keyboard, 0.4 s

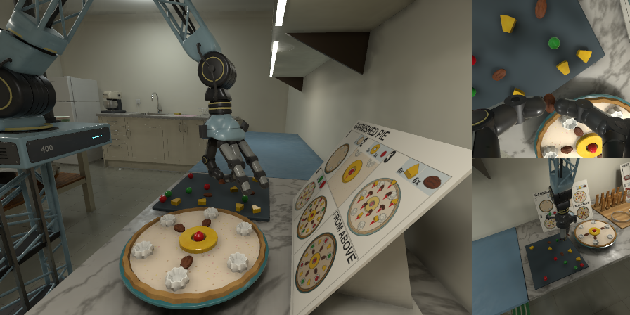R -27 208 547, 7 99 -7, 68 -10 -73, 10, tips 0 -19 158, 30 115 165, 0 14 160, -30 115 164. Camera 305, 1 25 97, 100 -3 0

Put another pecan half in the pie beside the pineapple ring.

> d9 f4 s88 e15 x10
